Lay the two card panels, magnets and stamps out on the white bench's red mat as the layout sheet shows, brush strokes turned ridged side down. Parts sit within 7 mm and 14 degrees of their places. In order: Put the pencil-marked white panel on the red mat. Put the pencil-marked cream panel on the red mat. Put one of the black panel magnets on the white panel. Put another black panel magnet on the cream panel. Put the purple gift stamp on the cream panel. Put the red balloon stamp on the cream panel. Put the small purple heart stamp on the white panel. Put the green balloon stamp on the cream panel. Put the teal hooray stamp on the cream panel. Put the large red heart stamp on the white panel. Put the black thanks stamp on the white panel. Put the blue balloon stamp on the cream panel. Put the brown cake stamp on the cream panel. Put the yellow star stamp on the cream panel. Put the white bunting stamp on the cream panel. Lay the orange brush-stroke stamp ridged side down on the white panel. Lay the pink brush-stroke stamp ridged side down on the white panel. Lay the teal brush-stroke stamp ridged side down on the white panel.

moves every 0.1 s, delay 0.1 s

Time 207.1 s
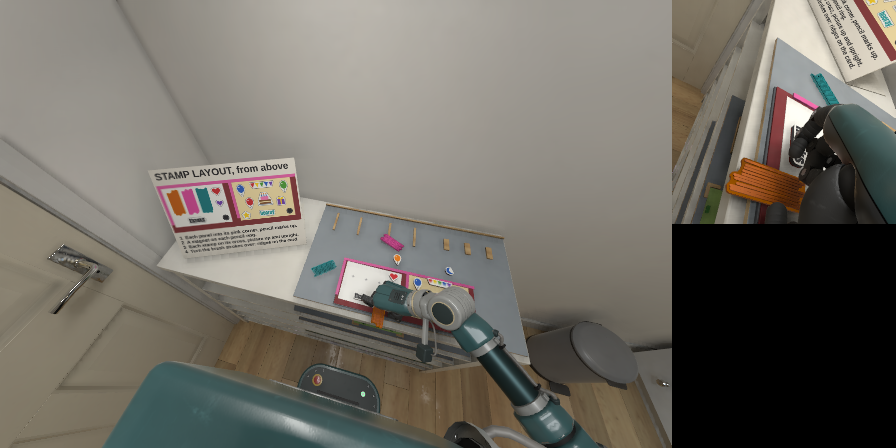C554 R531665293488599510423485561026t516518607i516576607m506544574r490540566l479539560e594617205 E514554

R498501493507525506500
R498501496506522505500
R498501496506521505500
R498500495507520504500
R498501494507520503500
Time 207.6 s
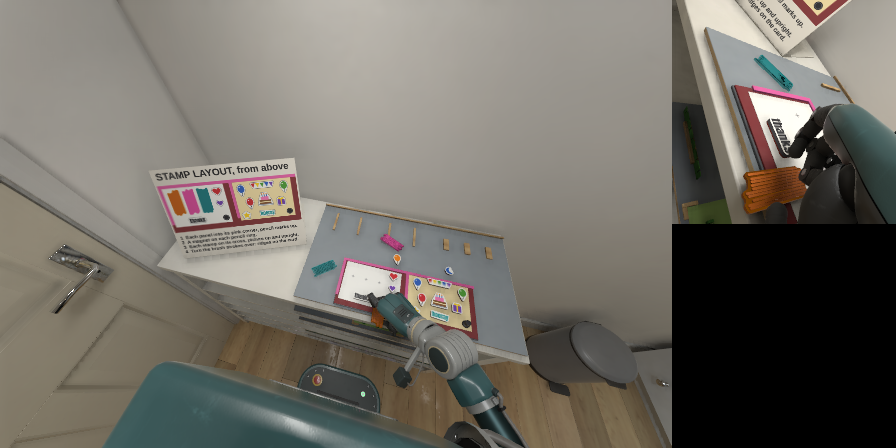C554 R531665292485596525450471582026t516518607i516576607m506544574r490540566l479539560e578619183 E514554

R498501494507521503500
R497501494508522503500
R497502493510528502500
R497504492511533501500e393484470
R496504492510530500500e403480483
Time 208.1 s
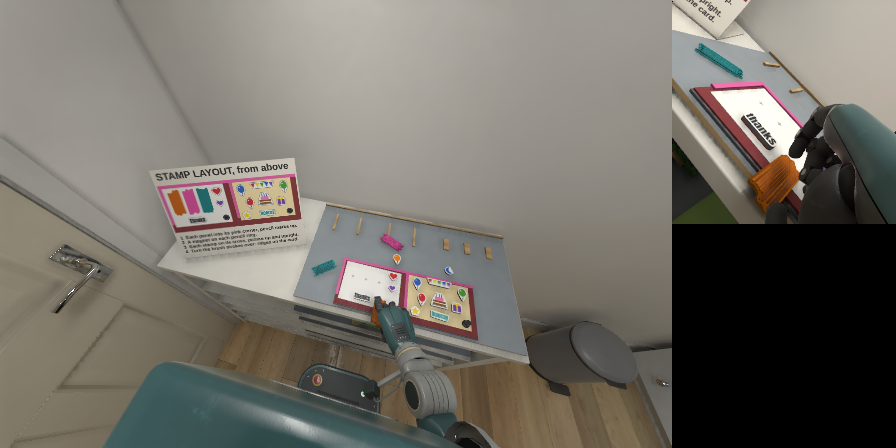C554 R531666289499589546498454589026t516518607i516576607m506544574r490540566l479539560e538616166 E514554

R495504495508522499500e427482496
R498504498505512499500e459489501
hold
hold
hold
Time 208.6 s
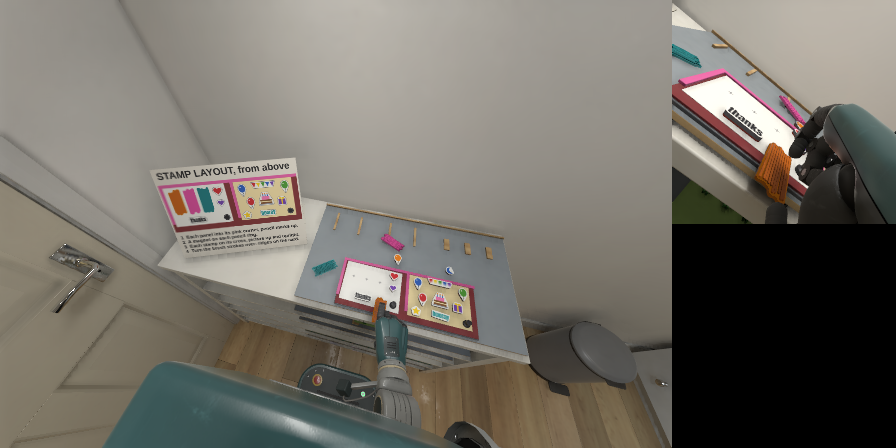C554 R531666288507586551511449585026t516518607i516576607m506544574r490540566l479539560e518611165 E514554

hold
hold
R499500502
R499501503
R499501503
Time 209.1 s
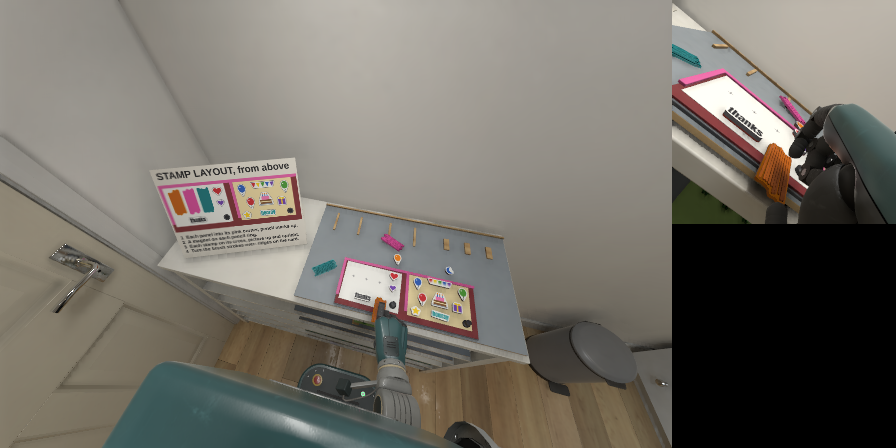C554 R531666288507586551511449585026t516518607i516576607m506544574r490540566l479539560e518611166 E514554

R499501502
hold
hold
R500508502
R500514505
R502511515
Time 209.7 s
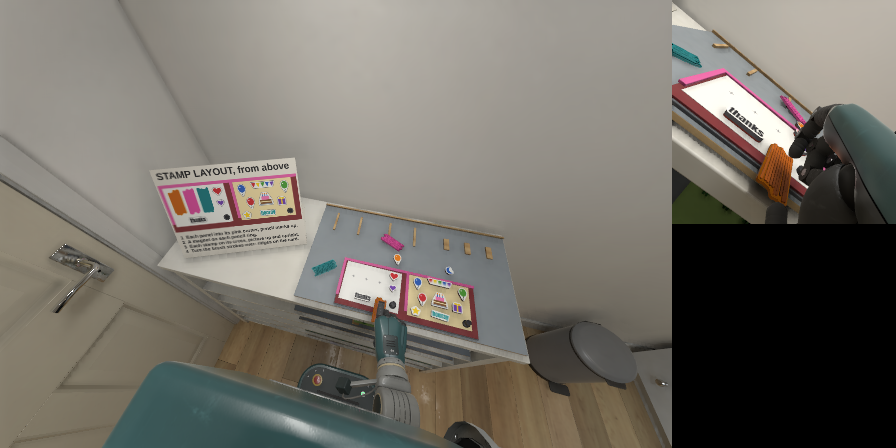C554 R531670290507586551511449585026t516518607i516576607m506544574r490540566l479539560e519613167 E514554

R504504522e508517516
R503500517
R501500507
hold
hold
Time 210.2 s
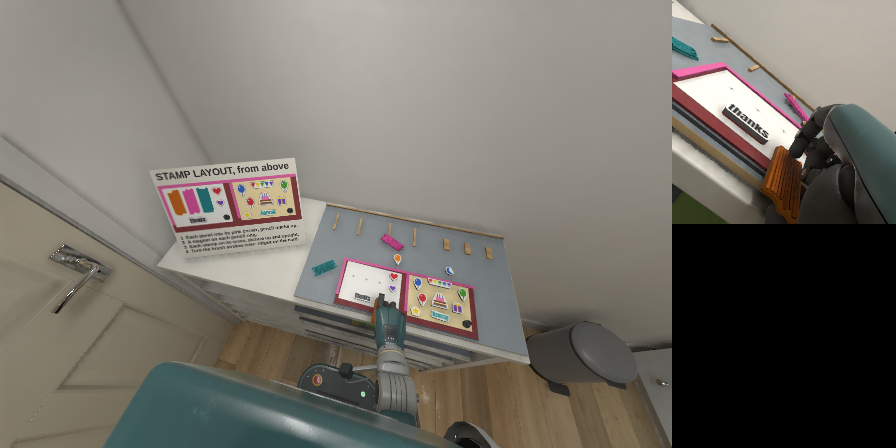C554 R532670295507586551511449585026t516518607i516576607m506544574r490540566l479539560e521617171 E514554

hold
hold
R500500500
hold
R500501500
R500501500
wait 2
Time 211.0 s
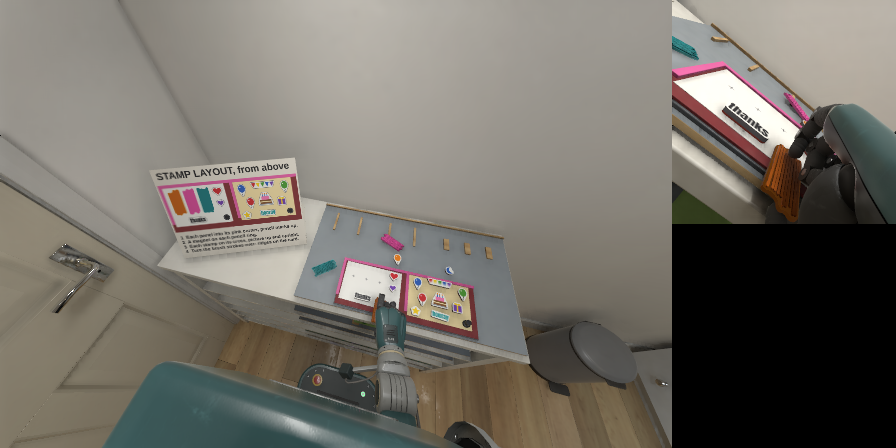C554 R532671295507586551511449585026t516518607i516576607m506544574r490540566l479539560e521617171 E514554

R499495499t501506500i501495501
R499490497t501511500i501489501
R499486497t501511500i501488500
R500484499i501488500e506497494
R500482503i501494500e509499496
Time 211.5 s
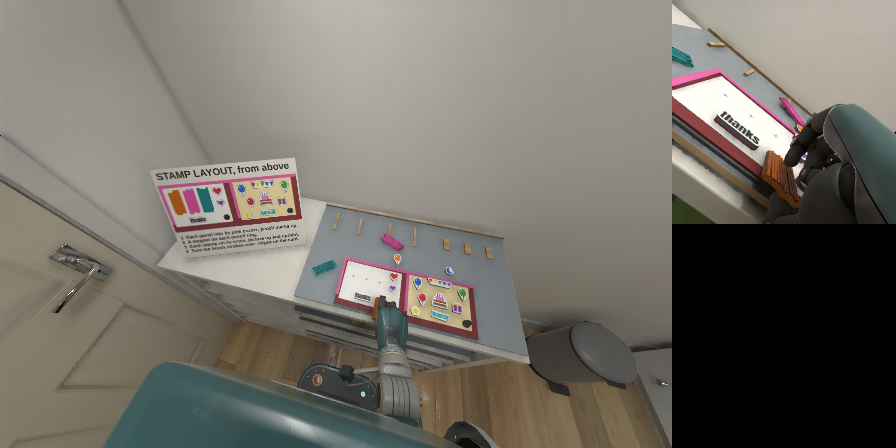C554 R533665294507586551511449585009t517529607i518563608m506544574r490540566l479539560e522615169 E514554

R500481505t501504500i501495500e507501499
R499482508t500506500
R499485509t500497499i500496499l500500499
R500489508t500500498i500495498m500500498r500501498l500500498
R500492507t500502500i500499500m500500501r500501500l500499500
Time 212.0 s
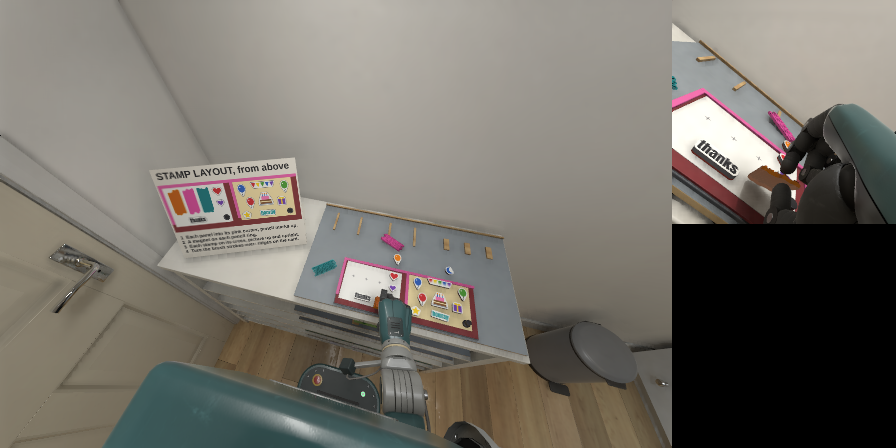C554 R533657297507586550511449585003t517532606i519556607m506544573r490540565l479539559e524617170 E514554

R500496505t500503500i500501500m500500501l500500501
R499498504t500504501r500500501l500500501
R499499502t500500499i500499499
Rt500501500i500500501
Rt500501499i500499500
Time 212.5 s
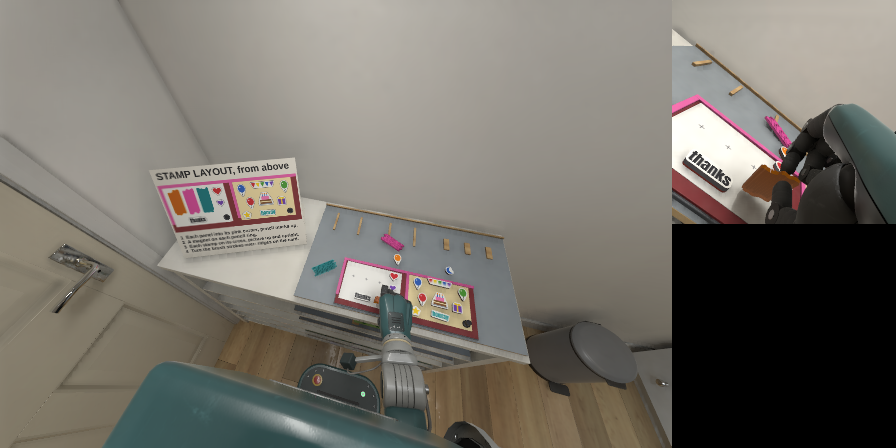C554 R533655298507586551511449585000t517535606i519557607m506544574r490541566l479539560e524618171 E514554

Rt501504498i501497498m500500498r500500498l500500498
Rt500502500i500497500m499500500r500499500l501500500
Rt500503501i500496501m500500501
Rt500499500i499500500m500500501r500500501l500500501
Rt501502498i501498497m500500498r500501498l500500499
Rt501505496i501495495m500500497r500500497l500500497
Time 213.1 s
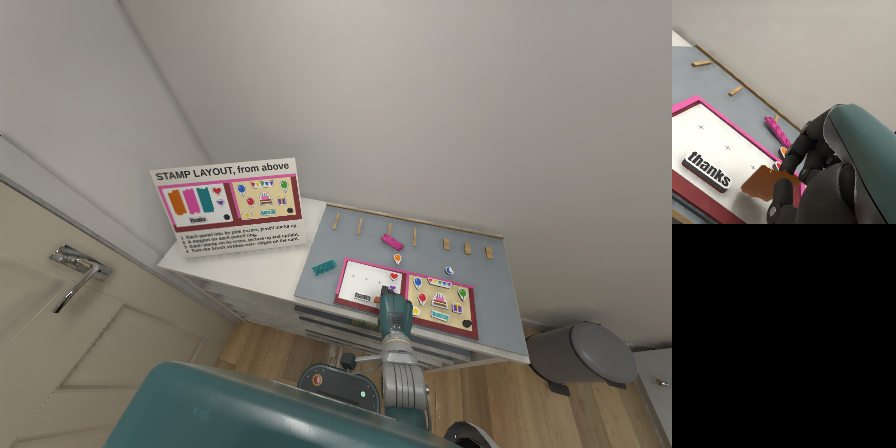C554 R533655298507586551511449585000t517537606i519555608m506543574r490540566l479539560e524618171 E514554

Rt501506497i501495497m500500497r500500497
Rt500506498i501495498m500500497r500500497l501501497
Rm500500497r500500497e510501499
Ri501494498m500500497r500500497l501501498e519503499
Rt500506497i501493497m500500497r500500497l500500498e524504499
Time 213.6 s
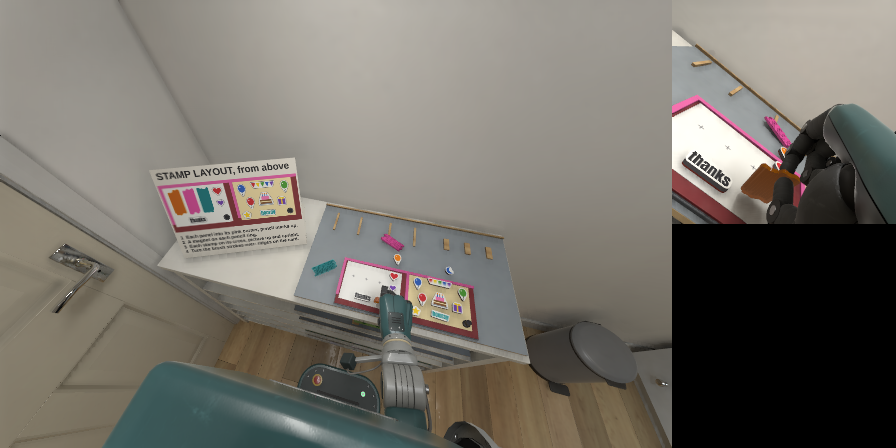C554 R533655298507586551511449585000t518538605i519554607m506543569r490540561l479540555e528618170 E514554

Rm500500497l500500498e526504500
Rt500507497m500500497r500501497l500500498e528504501
Re530504502
Rm500501498l500501498e532504504
R499501502e535503506
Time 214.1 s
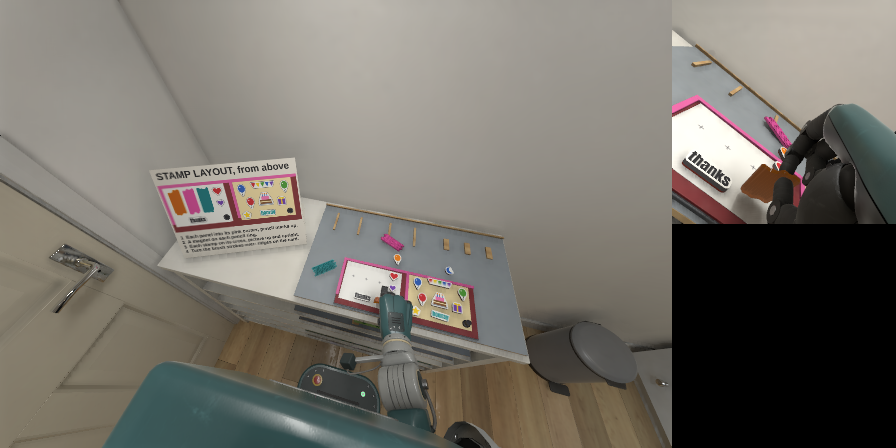C554 R533655298507586551511449585000t518538606i519554607m506544565r491541557l479540552e542620171 E514554

Rm500501498r499501499e537503508
Re540502511
Re542502514
Rr500502499l500501500e543500517
Re543499520
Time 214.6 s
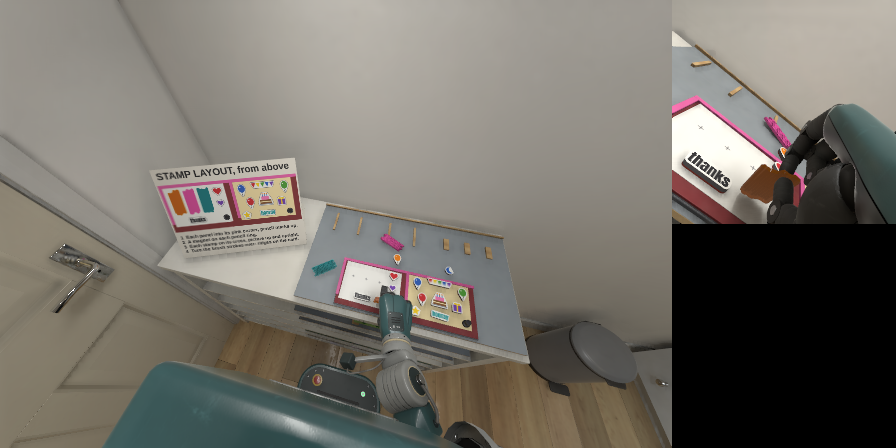C554 R533655298507586551511448585000t518538606i519554607m506545563r490542556l478541551e562621177 E514554

Re542498523
Re541497525
Re539496528
R499501502e537495530
Re534494531
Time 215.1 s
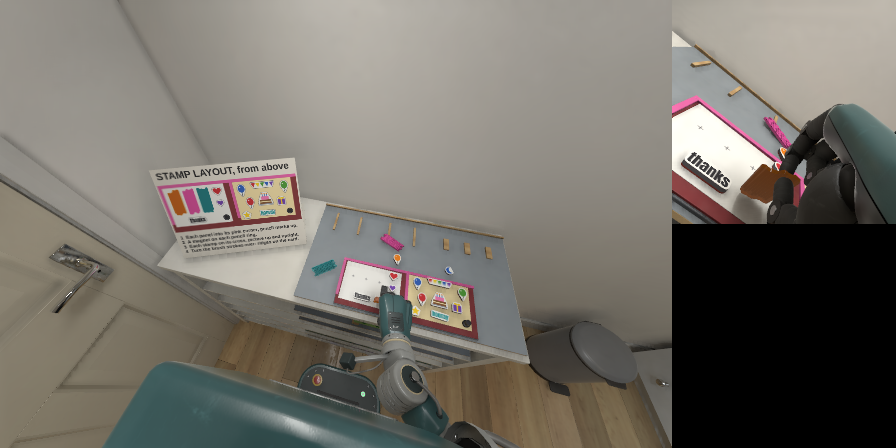C554 R533655298507586551511448585000t518538606i519554607m506545563r490543556l478542551e583620190 E514554

R499501501499500500500e531492532
R499502501e528492532
Re525491533
Re523491533
R499501501499500500500e520491533
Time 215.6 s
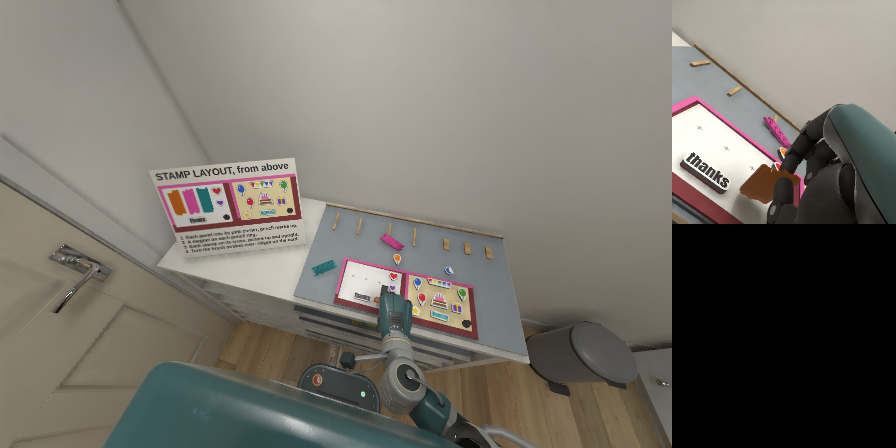C554 R533655298507586551511448585000t518538606i519554607m506545563r490543556l478542551e596616206 E514554

Re518490532
R499502501e515490532
Re513489532
R499501501e511490530
R499498502e507493520
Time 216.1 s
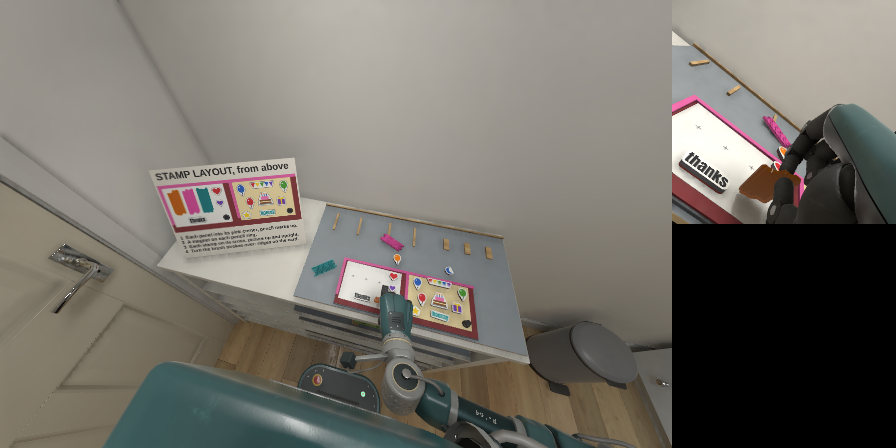C554 R533655298506586551511448585000t518538606i519554607m506545563r490543556l478542551e604611222 E514554

R498494502498501500500e503497510
R494490506495504500500
R488488511489506501500
R481489519482510501500
R477492525477513502500
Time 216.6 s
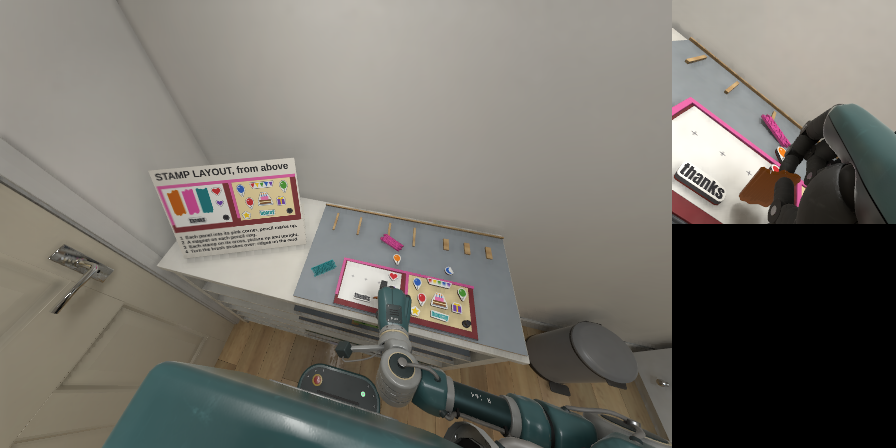C554 R530651302509591541518458589000t517539606i519554608m506545563r490543556l478542551e598616232 E514554

R473494528473514504500
R473496528472514505500e448520552
R474499527473514506500e449513548
R476501525475513507500
R481503519480510507500
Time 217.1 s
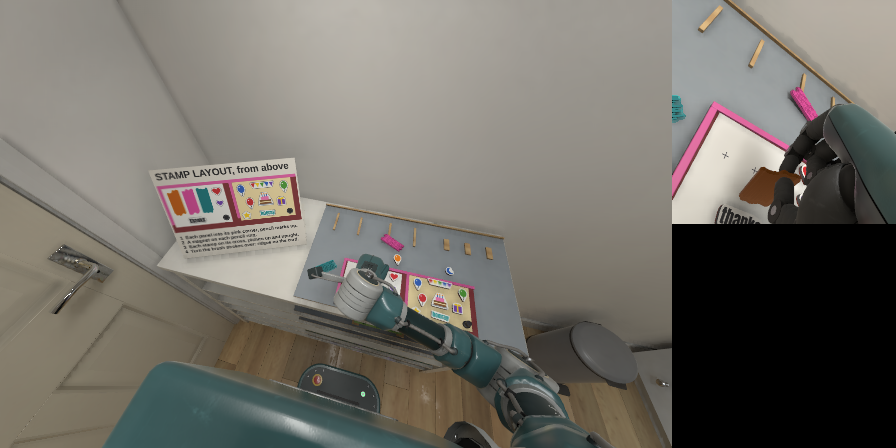C554 R518650314504600493542505591000t517539606i519554608m506545563r490543556l478542551e573626256 E514554

R486505513486507505500
R493504506492504502500
R497501502498501501500
hold
R499500499
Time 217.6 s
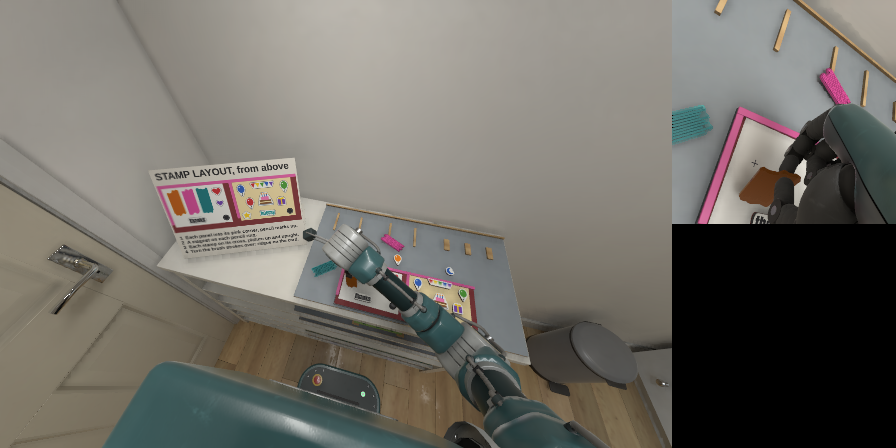C554 R513651318497597475549524584000t517539606i519554608m506545563r490543556l478542551e566626260 E514554

hold
hold
hold
R498500499
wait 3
R499503499502504501500
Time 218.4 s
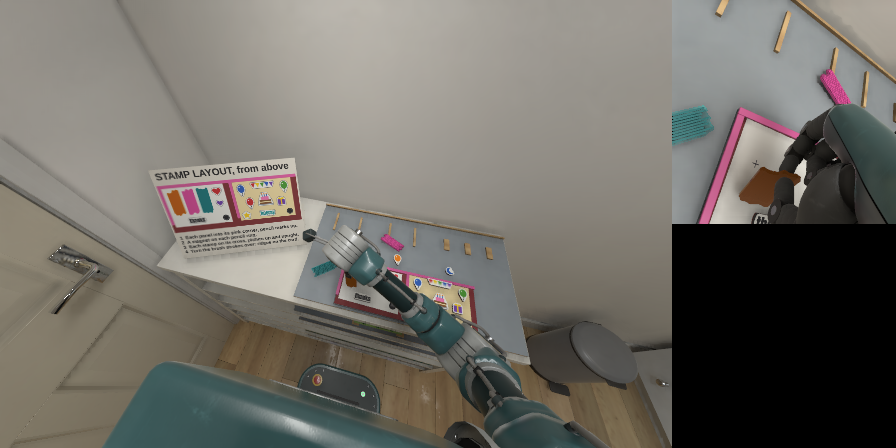C554 R513652318496597476549523584000t517539606i519554608m506545563r490543556l478542551e566626260 E514554

R499507498504508502500
R499507498
R499504498501503500500
R499502500
R498501500500500500500
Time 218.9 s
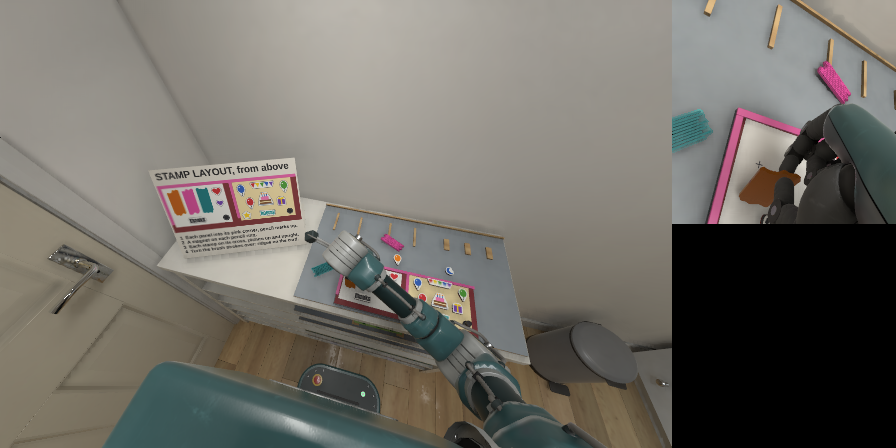C554 R513654318493598479555521581000t517539606i519554608m506545563r490543556l478542551e565628257 E514554

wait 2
Rt501505498i501494497
R499500499t500502499i500498499
Rt500499500i500501500
Rt500498500
Rt500498500i500502500
Rt500497500i500503500
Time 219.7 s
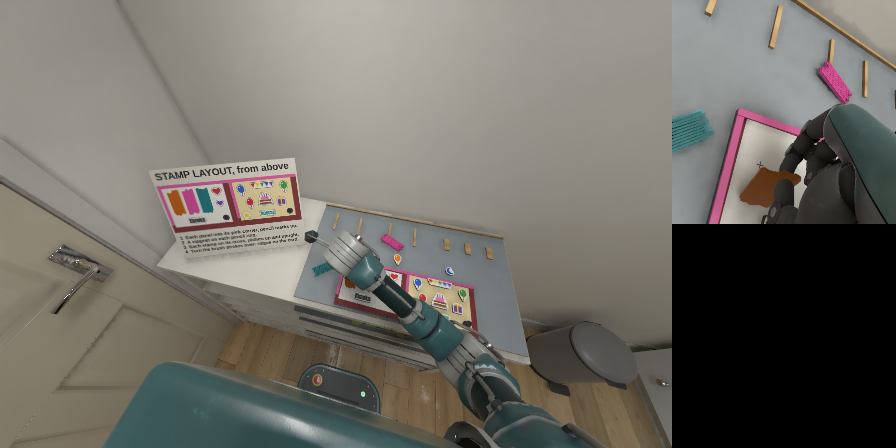C554 R513654318493598479555521581000t517537606i519556608m506545563r490543556l478542551e565628257 E514554

Rt500494502i499507500m500500502r500499501l500499501
Rt500490502i498511500m500499506r500499502l500500503
Rt500485501i498515500m500498507r500498506l500499504
Rt498485500i498515500m500499507r500499504l501497504
Rm500500505r500498506l501498505
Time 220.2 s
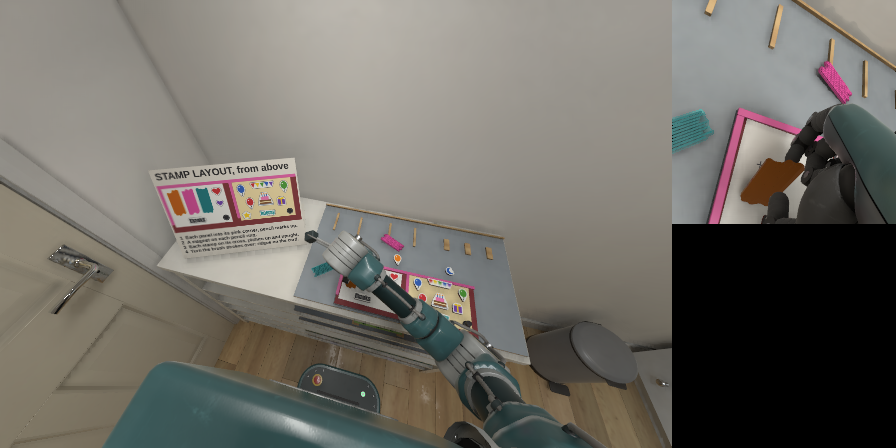C554 R513654318493598479555521581025t516519607i516575608m506543571r490541561l478539556e565628257 E514554

Rt499496499m500501504r500499505
Rt501499500
Rl500500501
R499500500r500500501l500500501
R498505503499498502500
R498509507498495504500
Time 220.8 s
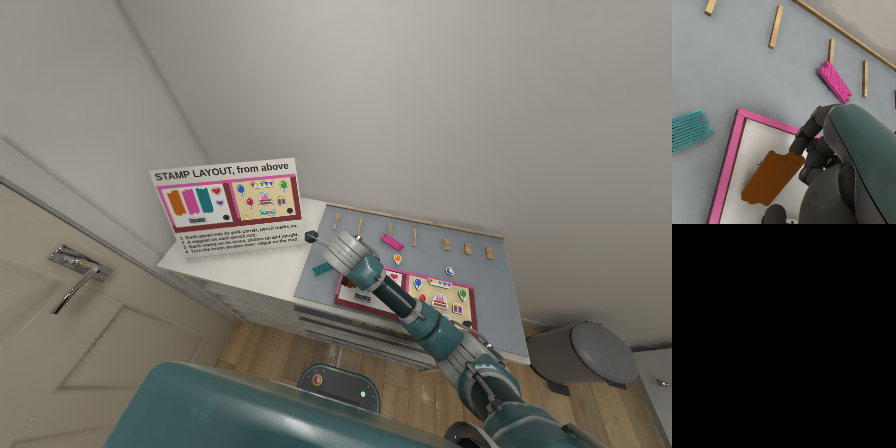C554 R513654318493597479554522581029t516517607i516577608m506544574r490540566l478539559e565628257 E514554

R501512508497494505500
R503512508496494506500
R504512506496494505500
R504510505498495505500
R502506503499497503500
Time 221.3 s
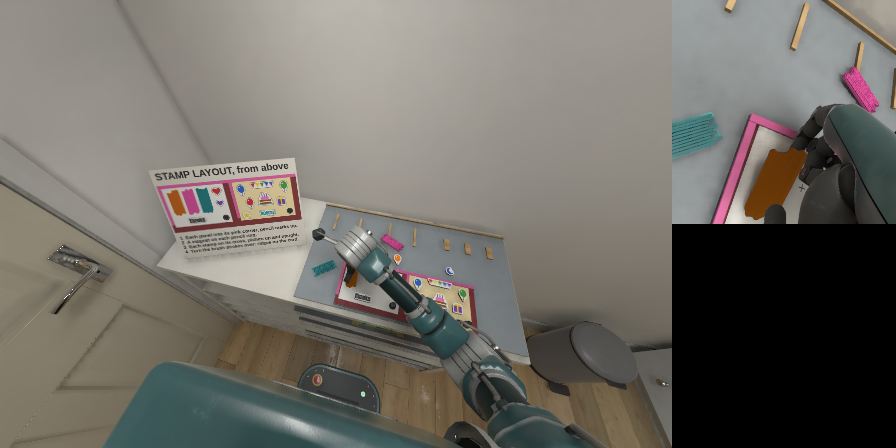C554 R514661322487595471543531585029t516517607i516577608m506544574r490540566l478539559e568627256 E514554

hold
hold
hold
hold
R499500499t499494506i499506507
Rt499490512i499510513
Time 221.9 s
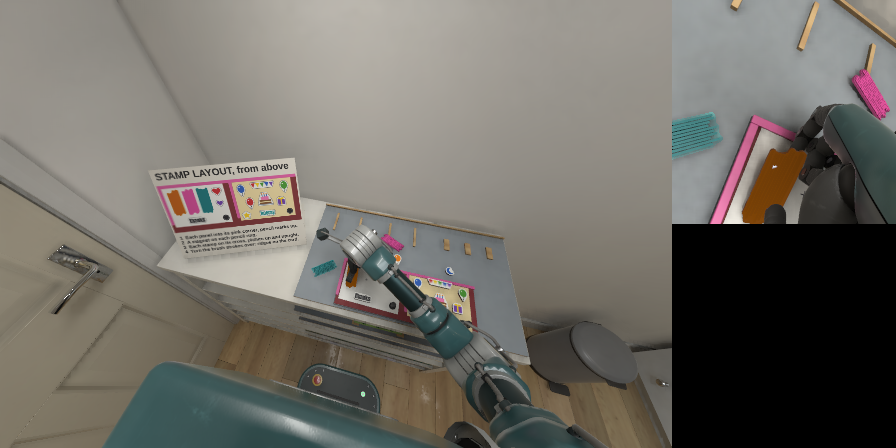C554 R514661323485595471541533585029t516516607i516578608m506544574r490540566l478539559e569627256 E514554

Rt499491512
Ri500504506
Rt499499502
hold
R500499501t500499500
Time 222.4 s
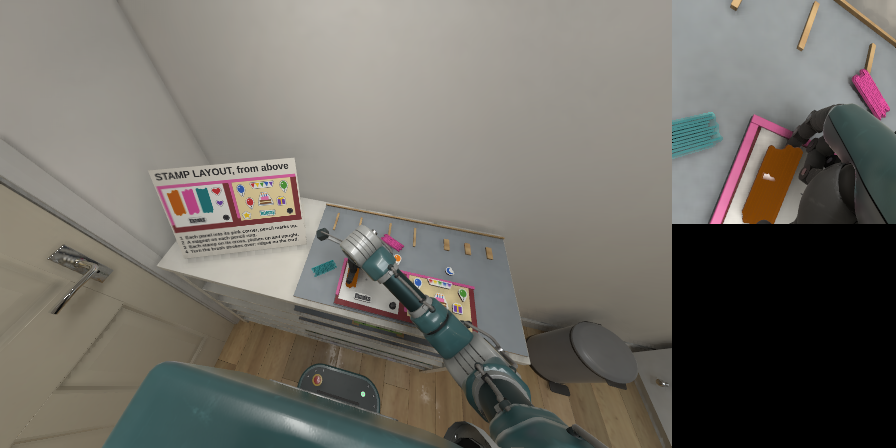C554 R514662323485595471541533585044t515507621i515588622m506544574r490540566l478539559e569627256 E514554

R501498504
R502498507
R502498508
R503497508
R502494507e503495508
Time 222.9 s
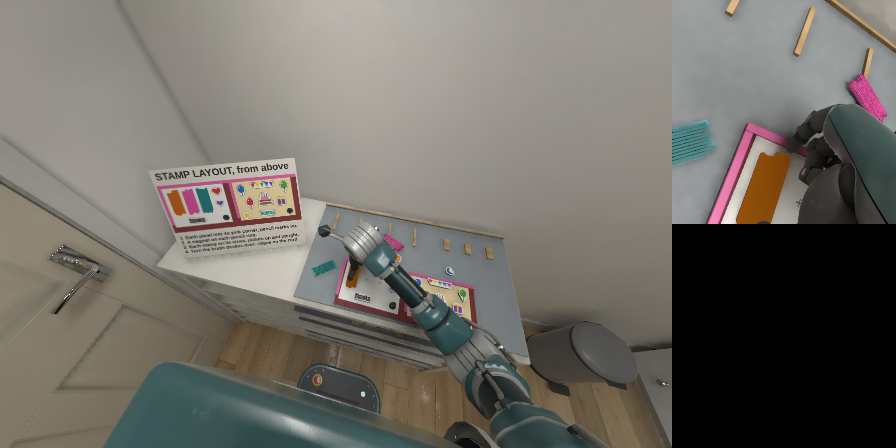C554 R516661326485594471541533585045t515506621i515588622m506544574r490540566l478539559e569626258 E514554

R501493504
R500494501
R499496499
R499498499
hold
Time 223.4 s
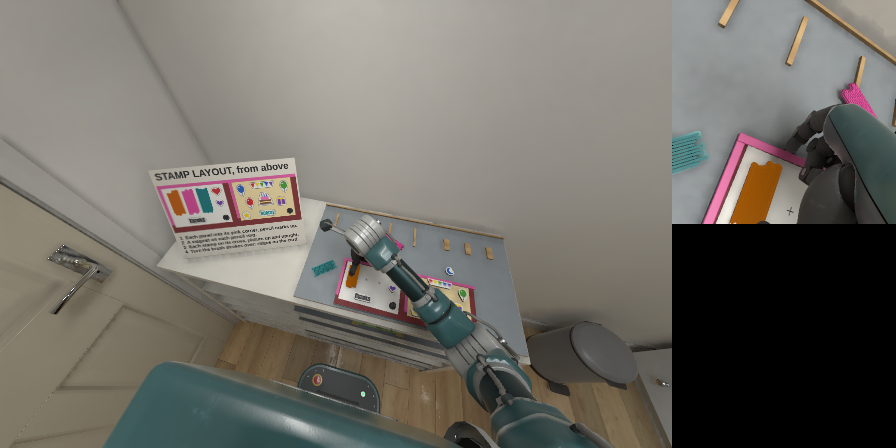C554 R516658327485595471541533585045t515506621i515588622m506544574r490540566l478539559e570625260 E514554

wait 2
Rt500497502i500503502
Rt501491503i500510503
Rt503486502i500513502
Rt502487501i501510501
Ri501507499
Rt498496499
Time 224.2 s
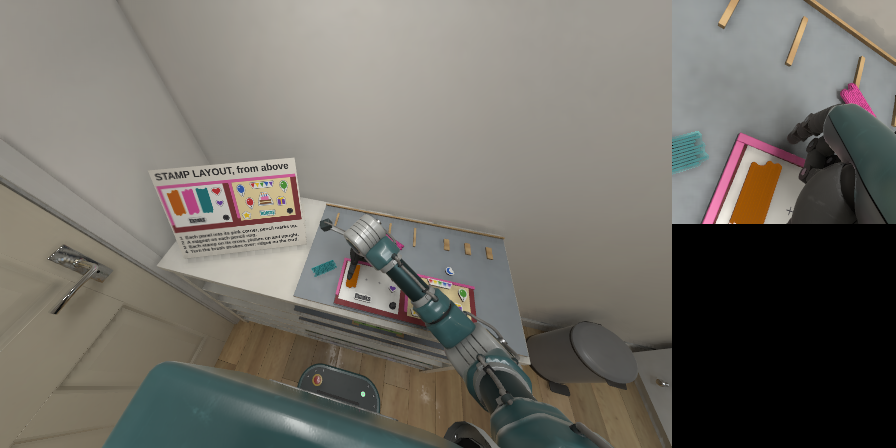C554 R516658327485595471541533585069t517490624i515603624m506544574r490540566l478539559e570625260 E514554

hold
hold
hold
R511494498502496499500t500510501i500497500
R525488497504491498500t500515502i500492500
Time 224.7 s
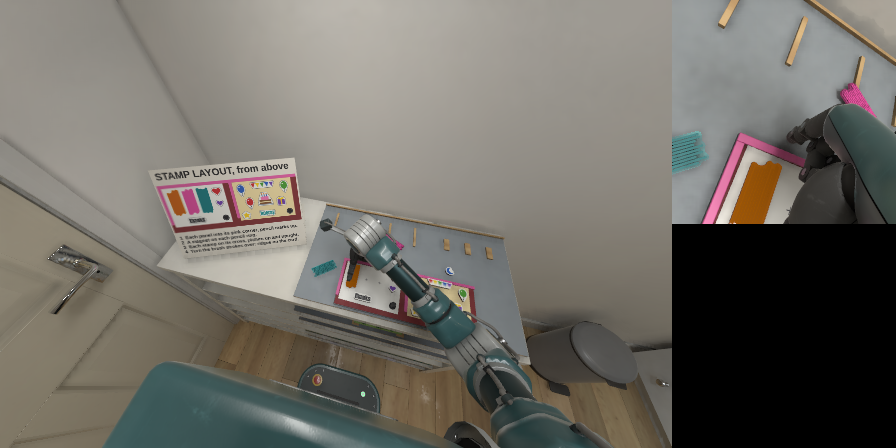C554 R517658327486595471540533586069t515488623i516601625m506544574r490540566l478539559e571624259 E514554

R541488496506485498500t500517502i500491500
R552491494507481498500t500514501i500493499
R560495493509479498500t500511500i500492499
R563496492510478498500t500509500i500489500e559469458
R564499492510478499500t500509500i500488500e556462454
